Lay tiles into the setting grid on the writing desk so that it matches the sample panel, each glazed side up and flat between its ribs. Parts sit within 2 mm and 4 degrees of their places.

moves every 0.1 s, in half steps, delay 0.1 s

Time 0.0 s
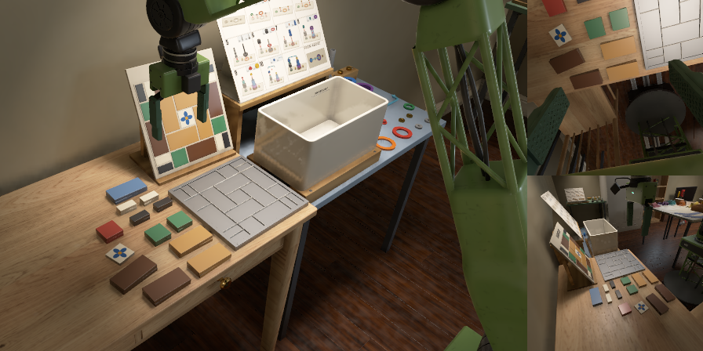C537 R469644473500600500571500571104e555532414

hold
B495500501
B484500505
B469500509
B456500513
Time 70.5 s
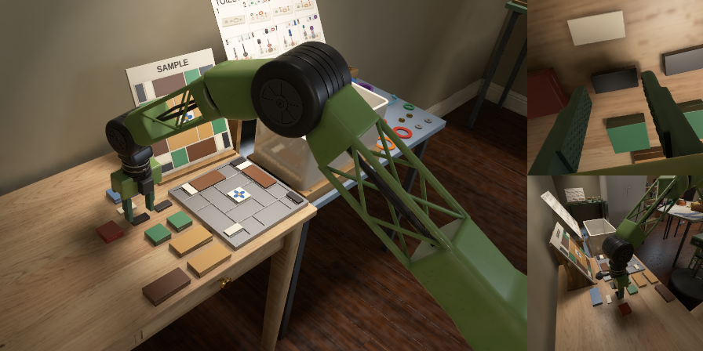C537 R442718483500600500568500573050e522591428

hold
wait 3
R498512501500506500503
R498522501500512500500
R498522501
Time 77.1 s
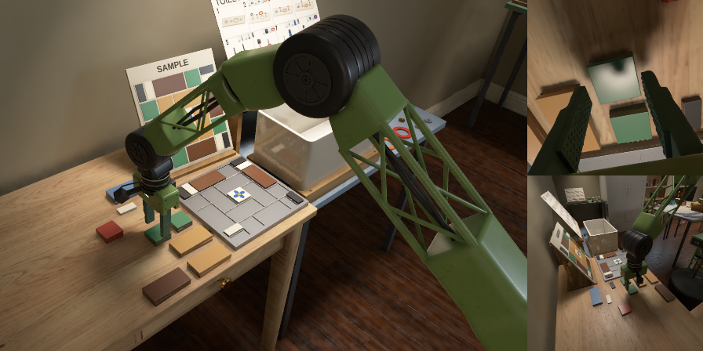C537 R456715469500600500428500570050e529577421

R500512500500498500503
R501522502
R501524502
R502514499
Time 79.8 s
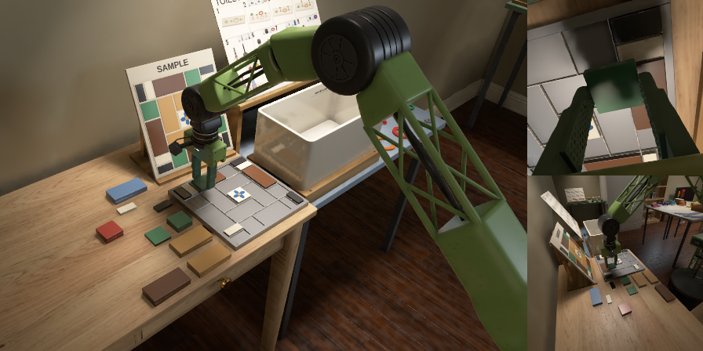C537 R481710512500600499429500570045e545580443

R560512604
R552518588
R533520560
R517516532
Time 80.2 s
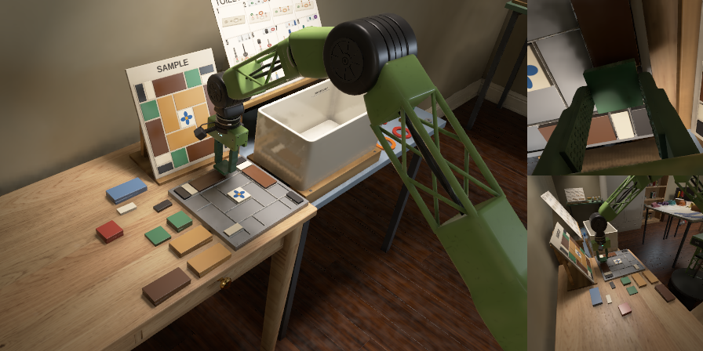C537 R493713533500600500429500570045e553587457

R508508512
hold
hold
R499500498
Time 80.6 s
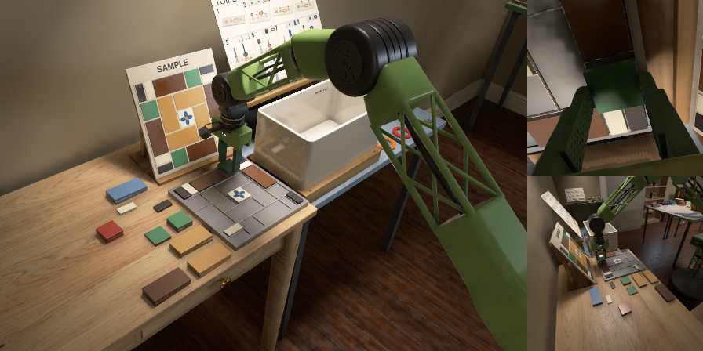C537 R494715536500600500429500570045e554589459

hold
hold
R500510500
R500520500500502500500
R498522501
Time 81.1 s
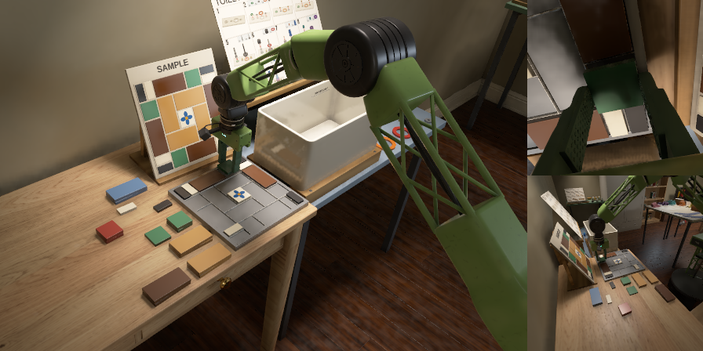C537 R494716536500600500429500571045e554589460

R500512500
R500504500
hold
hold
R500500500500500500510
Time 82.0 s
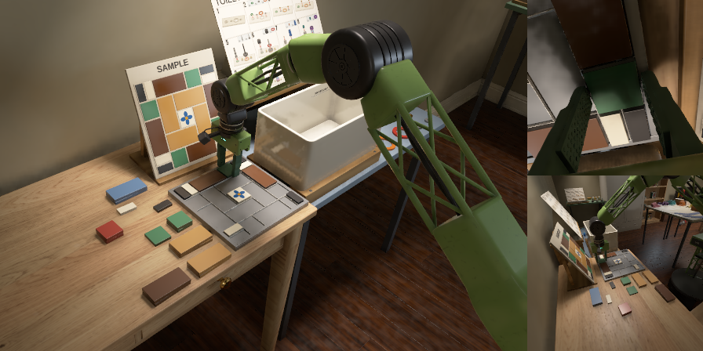C537 R494719536500600500430500571050e553591460

R500476500
R490468492500508500500
R472474480500520500500
R447486464500538500500
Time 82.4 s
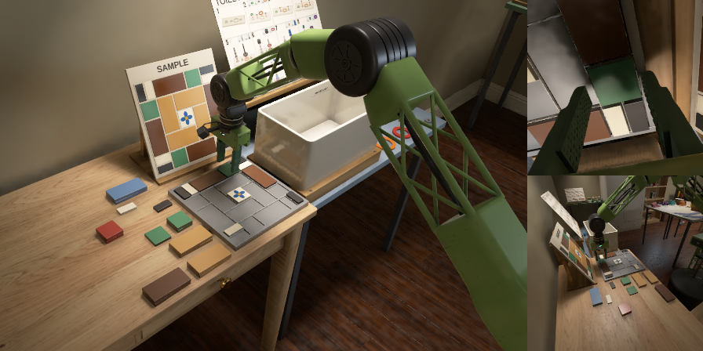C537 R493714535500600500433500574050e554589459

R424490445500556500500
R410494435500564500500
R405498434500568500500
R406502435500568500500
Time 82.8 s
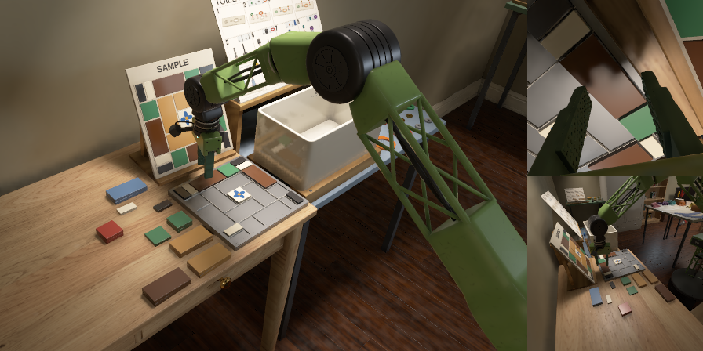C537 R476712523500600500468500595050e545589452

R407500433500568500500
R408498434498570501500
R408500434498570501500
R408504434500568500500
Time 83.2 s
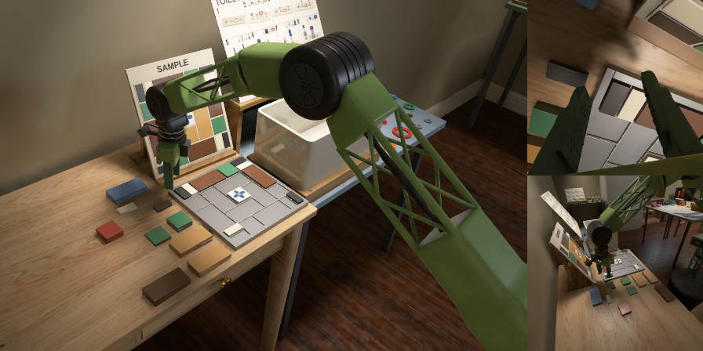C537 R456712509500600500520500598050e534592443

R408510434500566500500
R413518438500564500500
R427522448500554500500
R453524466500536500500
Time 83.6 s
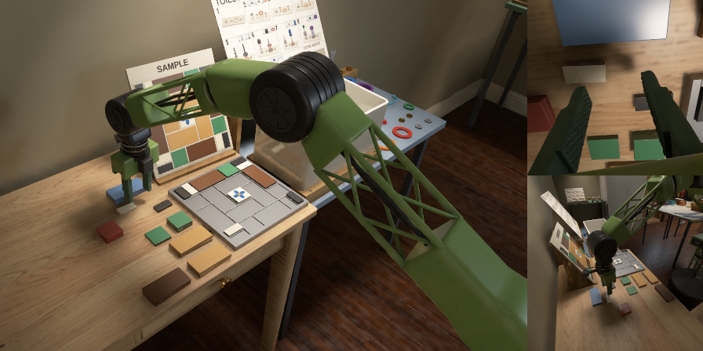C537 R437715495500600500563500578050e522599435

R477518484499518503500
R492508496499506503500
R498502497500502500500
R500500500
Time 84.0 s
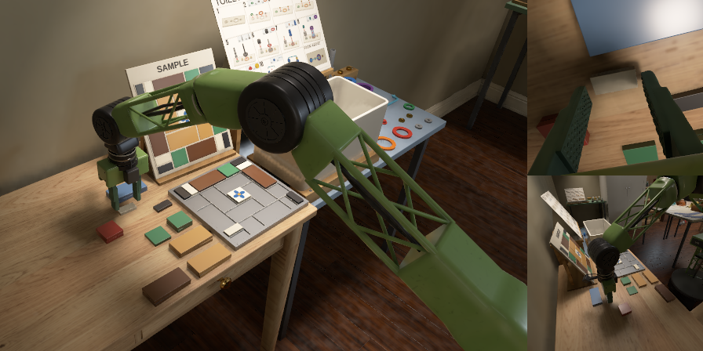C537 R432718492500600500572500569050e518603433

hold
R500504500500500500503
R499516498500504500500
R500524500500508500500
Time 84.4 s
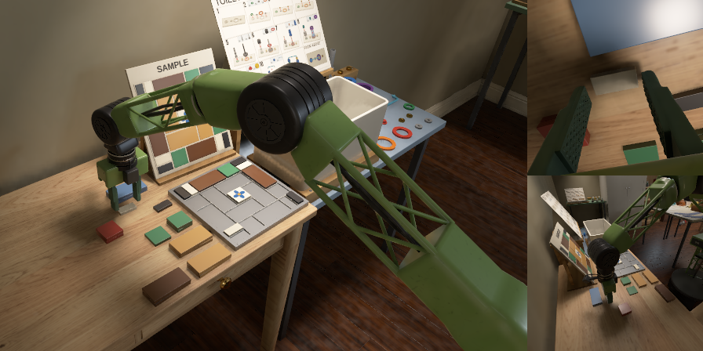C537 R432718491500600500573500568053e517603433

R500520500
R500510500
hold
hold
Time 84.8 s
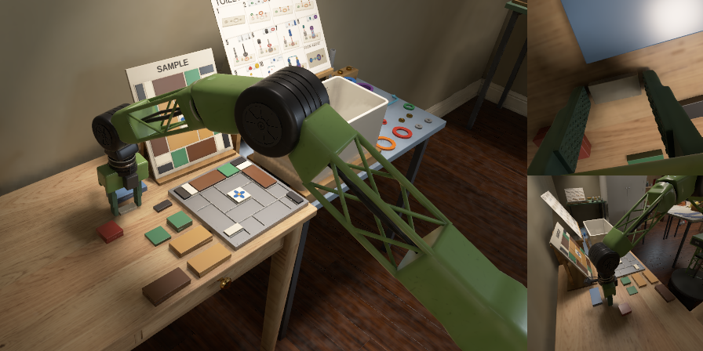C537 R432722491500600500575500566053e516605433

hold
R500500500500500500483
R500500500
hold
hold
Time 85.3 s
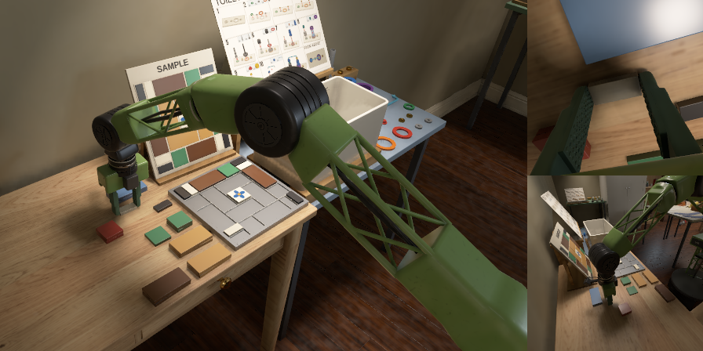C537 R432722491500600500575500566046e516605433

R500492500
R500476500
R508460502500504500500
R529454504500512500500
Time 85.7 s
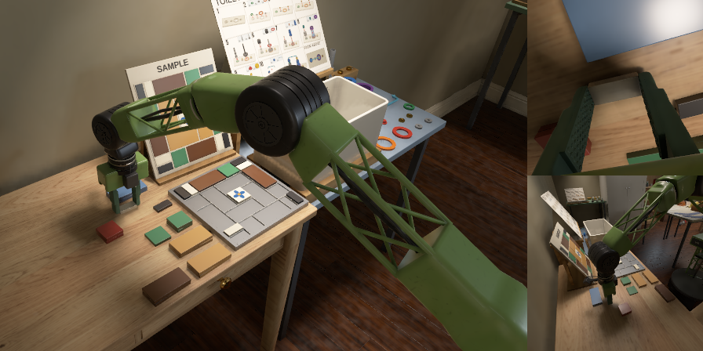C537 R432720491500600500575500566045e517604433

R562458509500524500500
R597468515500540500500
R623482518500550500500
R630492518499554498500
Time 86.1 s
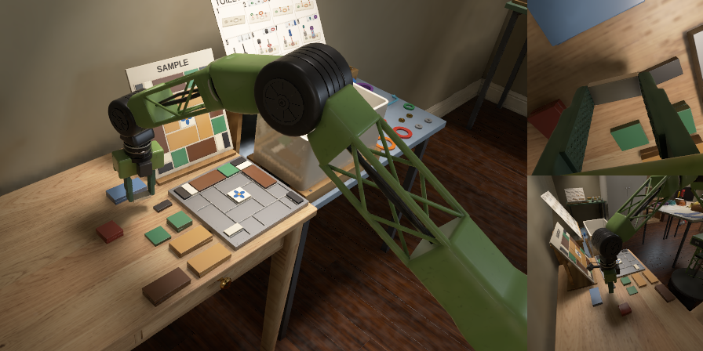C537 R445711493500600500586500552045e526592433

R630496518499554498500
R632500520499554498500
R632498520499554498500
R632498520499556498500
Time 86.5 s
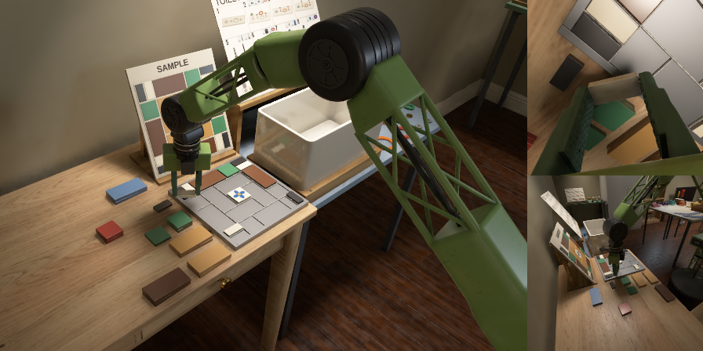C537 R473711497500600500599500514046e541577436

R630500518499556498500
R630500518500554500500
R629500519500554500500
R632500520499554498500
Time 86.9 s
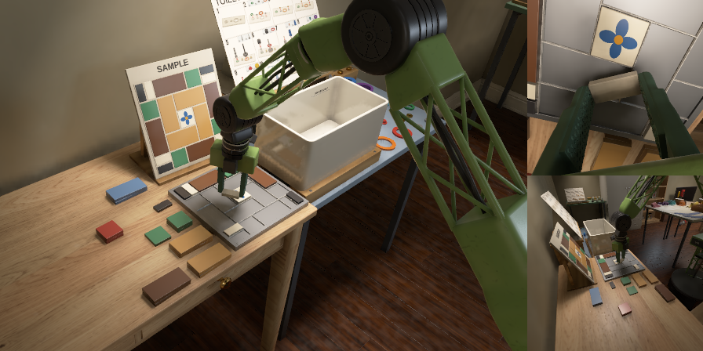C537 R501711502499600500596501472045e557567440

R626506519499552498500
R615514517501546497500
R591520514501538497500
R557520510499524498500
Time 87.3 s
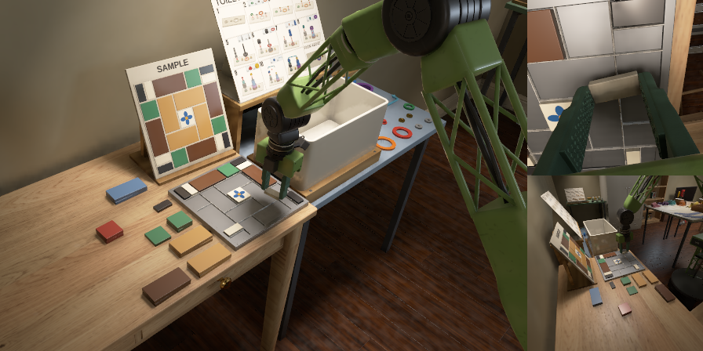C537 R528712506499600500579500438045e572561445

R529516504500512500500
hold
hold
hold
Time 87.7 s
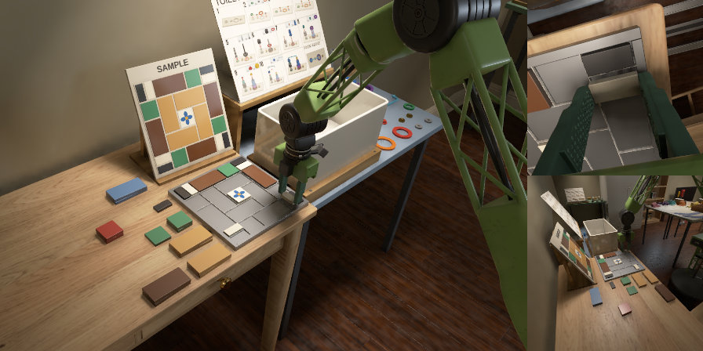C537 R536715507500600500571500429045e576561448

R500500500
R500504500502500499500
R500514500505500497500
R500518500506500498500
R500516500
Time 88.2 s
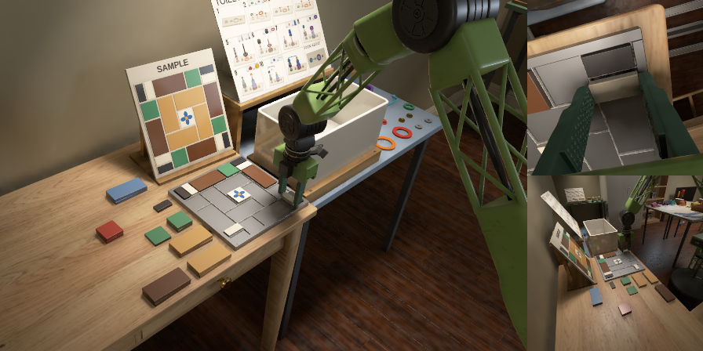C537 R536717507501600501571501429045e575562448

R502508499
hold
hold
R501502502500500500510
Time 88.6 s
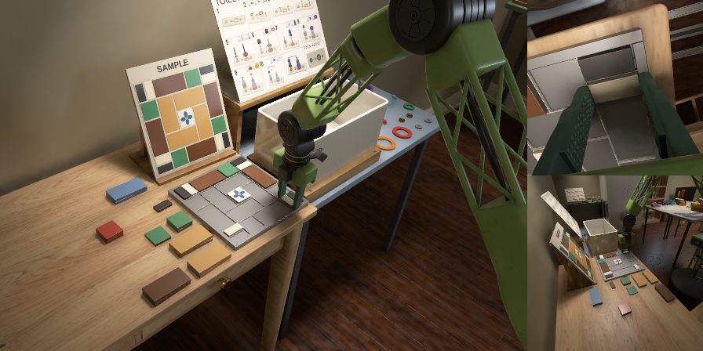C537 R536718507500600503571502429045e574562448

R501502502500500500505
R500502500
hold
R498494501
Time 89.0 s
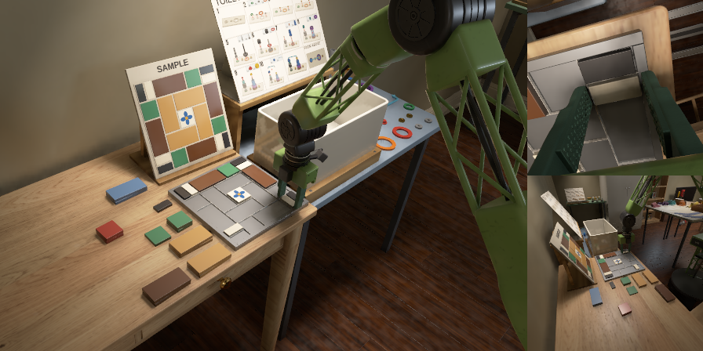C537 R537719507500600503571502429050e574563448

R498480501
R494470494
R482472476
R460480455
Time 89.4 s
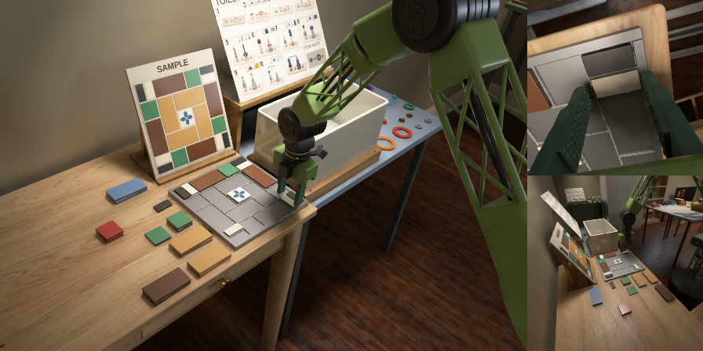C537 R536715507500600503571502429050e575561446

R436488430
R419494412
R412498405497502499500
R412498405
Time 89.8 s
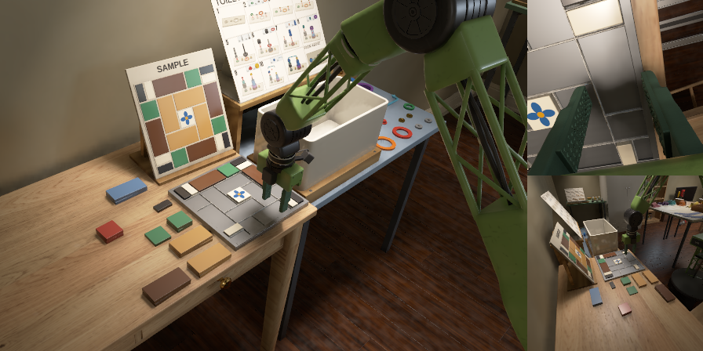C537 R523712493500600503571502429050e568557437

R412500405
R413500402
R414500404498500501500
R412500405
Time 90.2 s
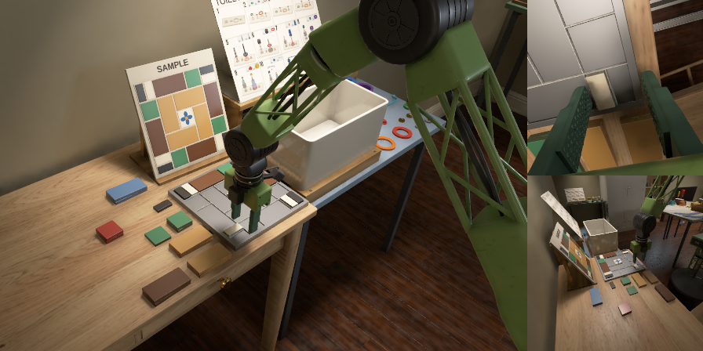C537 R505712472501600502570501429050e556557424

R412500405
R412502405498502501500
R414502404497502502500
R416504407
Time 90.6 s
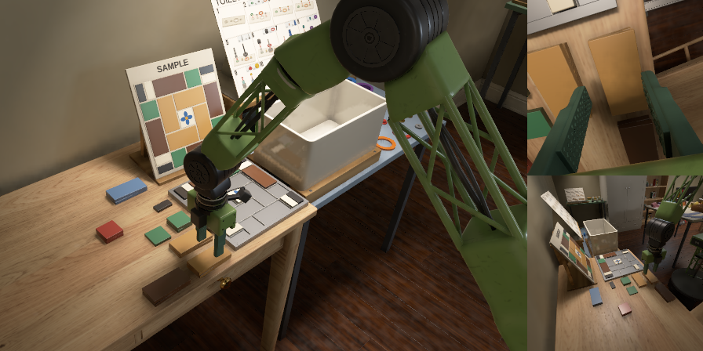C537 R483712449500600501569501428050e542558408

R424510416
R438514433
R462514458
R481510479498500501500
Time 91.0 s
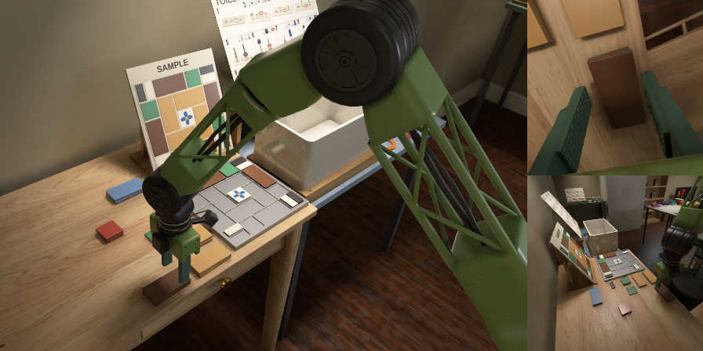C537 R469715432500600501569500428050e533561399

hold
R497502499
R500500500
hold
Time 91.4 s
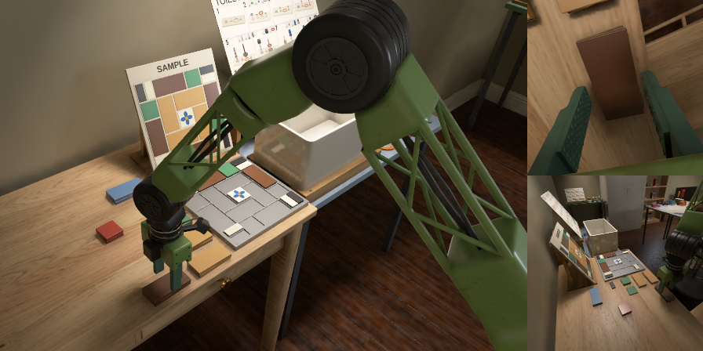C537 R467716431500600500569500428050e532562399

hold
R500512500500500500503
R499522503
R499522503
R501514502
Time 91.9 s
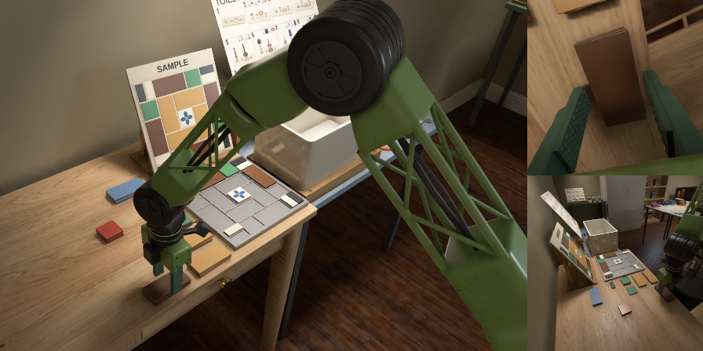C537 R467719431500600500569500428053e531563400

hold
R500502500
hold
hold
R500500500500500500482
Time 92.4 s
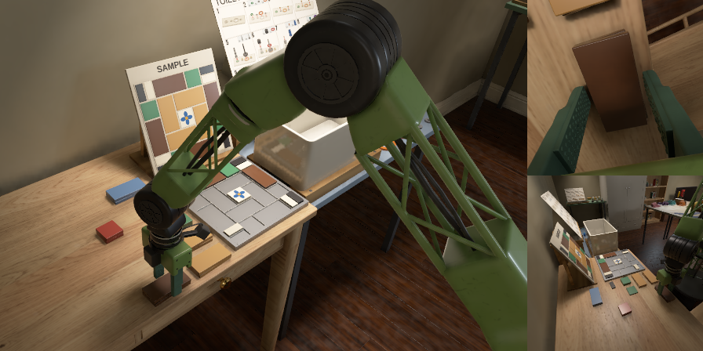C537 R467720431500600500569500428053e530565400

hold
hold
hold
R500496500
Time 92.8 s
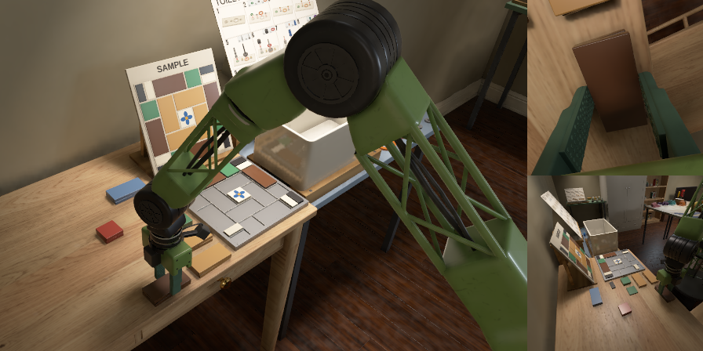C537 R467720431500600500569500428046e530565400

R500482500
R501466504500498500500
R509460520500482500500
R516466542500466500500
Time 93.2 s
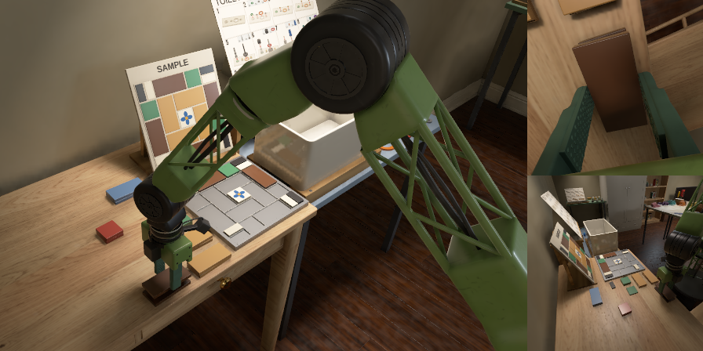C537 R467715432500600500571500429045e532562400

R526478564500450500500
R532488577500436500500
R535494585500432500500
R534496586500432500500
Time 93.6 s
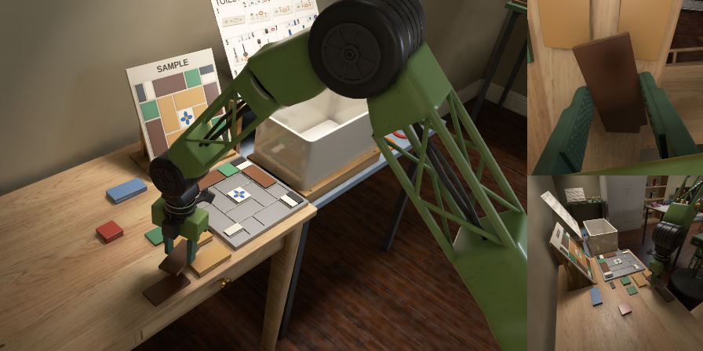C537 R473711446500600500593500463045e538560406

R534498586500430500500
R535500585500430500500
R535500585500430500500
R534504586502430499500
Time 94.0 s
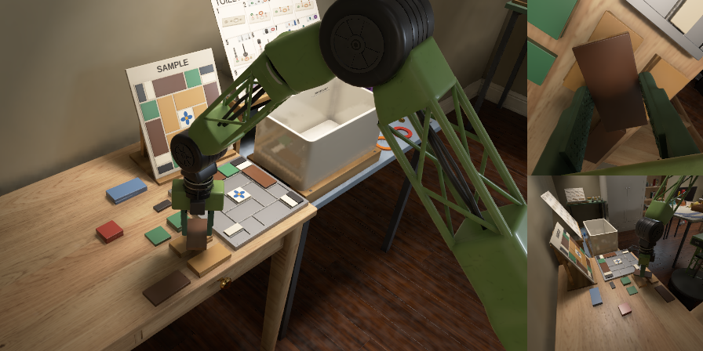C537 R481710465500600499599500514045e543562417

R535510585502430499500
R535514585501430502500
R529518572501442502500
R517518547500464500500
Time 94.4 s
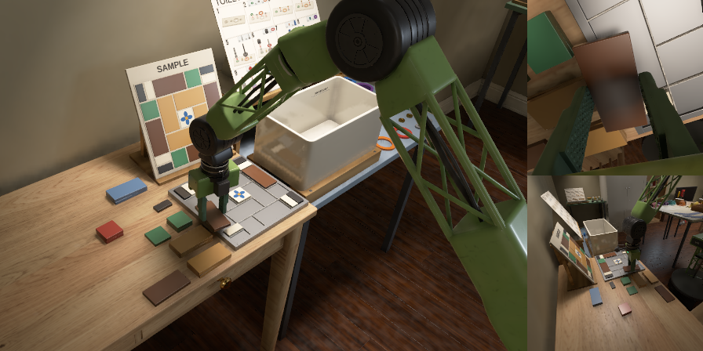C537 R488713483500600500579500561045e547566428

R506514520500482500500
R504506507
hold
hold
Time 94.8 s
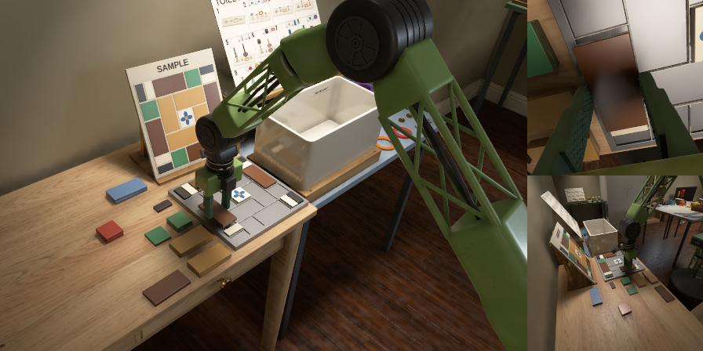C537 R490715487500600500571501571045e548568433

hold
R500510500
R498520501
R498520501
R500510500
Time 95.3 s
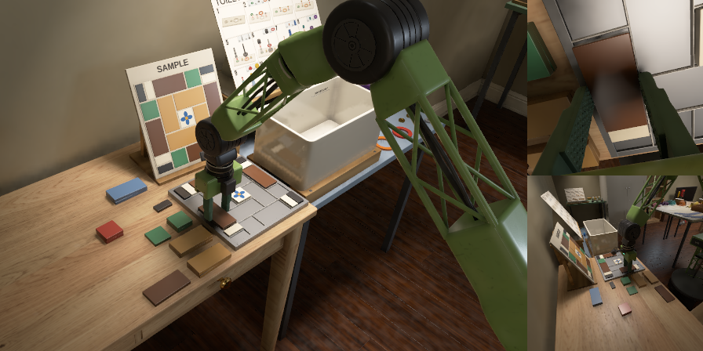C537 R489718487500600500571500570045e548570434

R500504500
R500502500
hold
hold
R500500500502498499510
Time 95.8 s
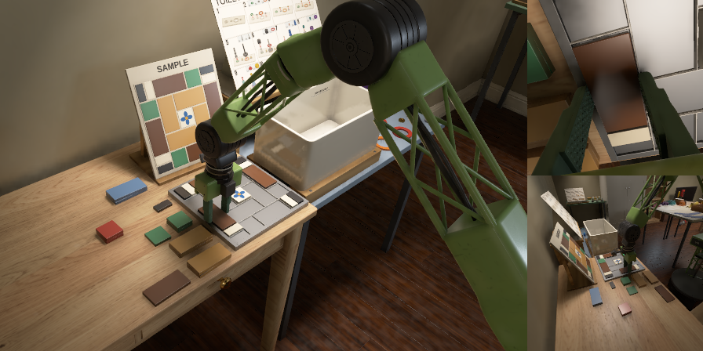C537 R489719487500600500571501570045e547571434

R500500500502498499505
R500500500500500500500
hold
R500492500
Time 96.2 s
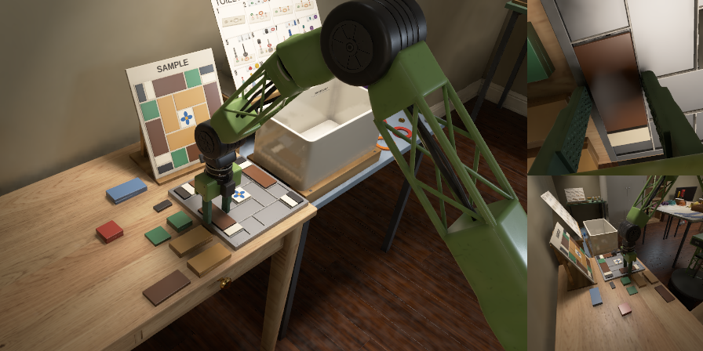C537 R490719487500600500571500571050e547570434

R499478498
R485470496
R460474491
R429486485500502500500
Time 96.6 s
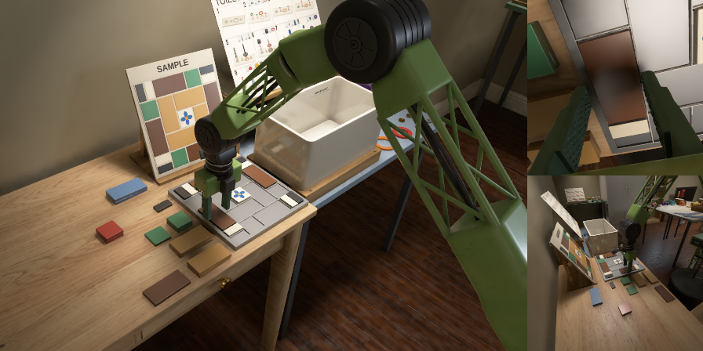C537 R488715487500600500571500571050e548569433

R403500478500504500500
R407510480
R438514486
R472508495
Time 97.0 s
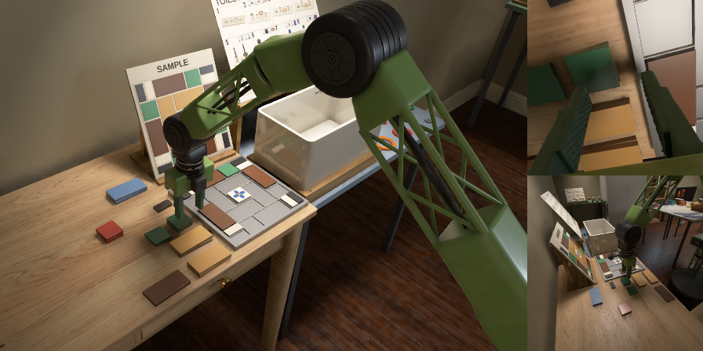C537 R471714483500600500572500570050e538574429

hold
hold
R500500500
hold
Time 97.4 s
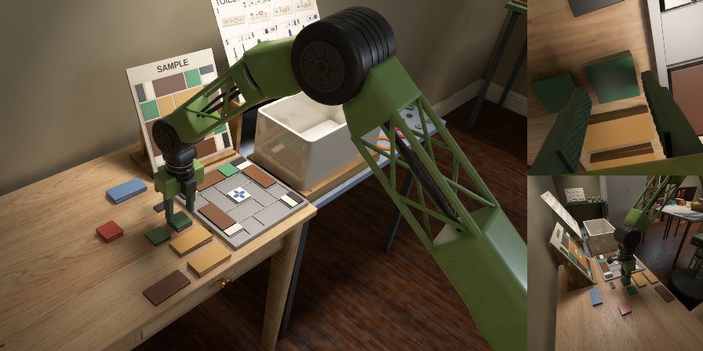C537 R467715482500600500572500570050e536576429

hold
R500512500500500500503
R500522500
R500524500
R500512500
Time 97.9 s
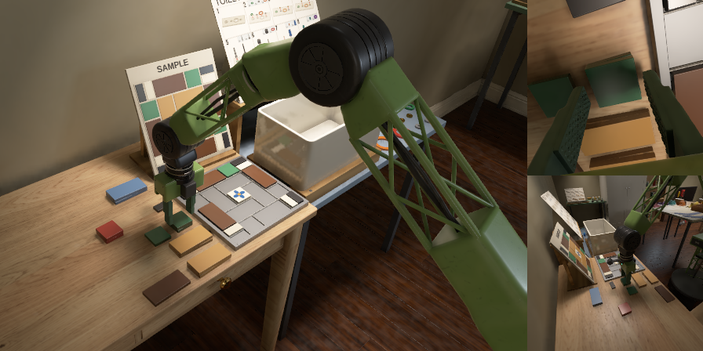C537 R467718482500600500572500570053e535578429

R500506500
hold
hold
hold
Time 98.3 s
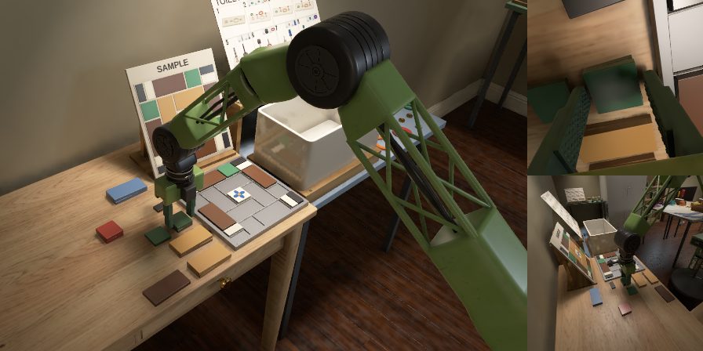C537 R467720482500600500572500570053e534579430

R500500500500500500482
hold
hold
hold
hold
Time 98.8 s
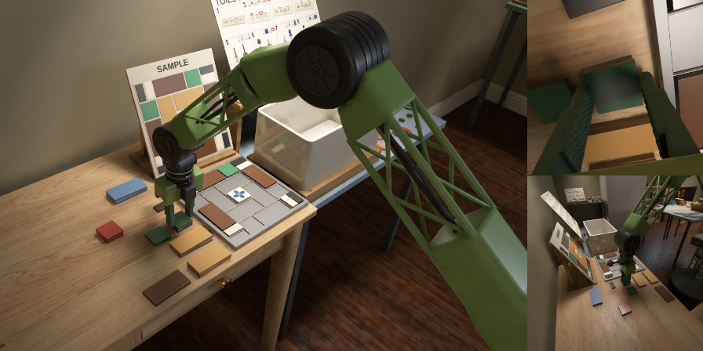C537 R467720482500600500572500570045e534579430

hold
R500490500
R500472500
R513464527
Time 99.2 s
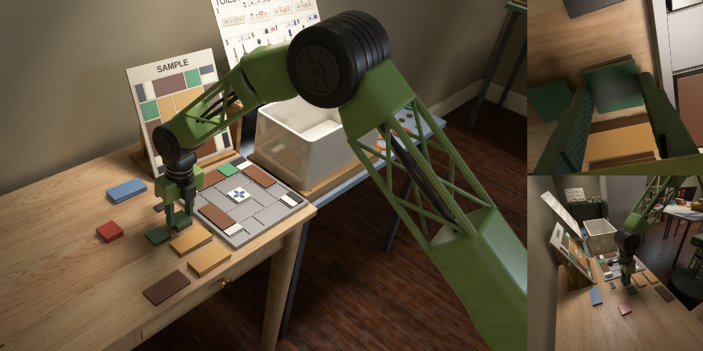C537 R467718482500600500572500570045e535578430

R539472573500498500500
R551490594
R540506577500498500500
R522512543
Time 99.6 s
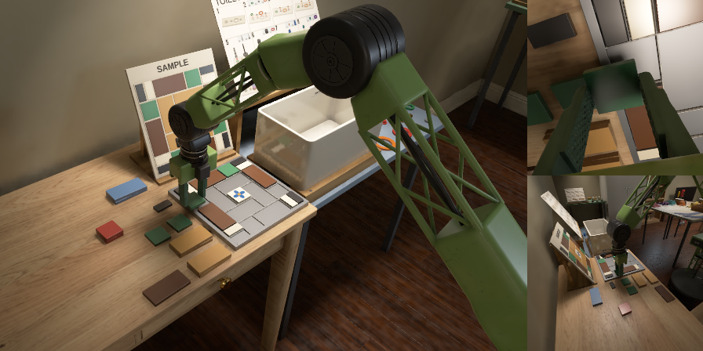C537 R475714497500600500571500570045e541577436

R510508518
R503500505500500500500
hold
hold
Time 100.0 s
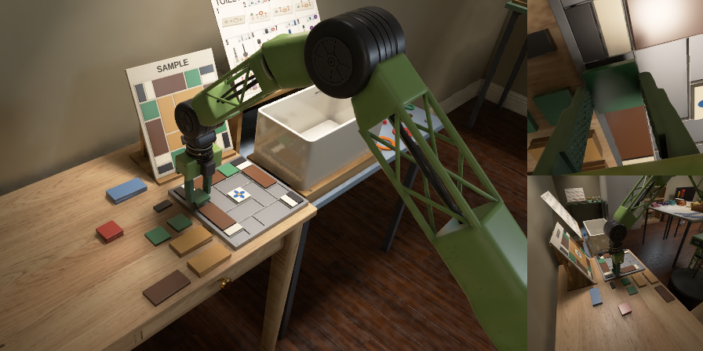C537 R477715500500600500571500571045e542579439

R500510500
R500520500
R498520501
R500512500
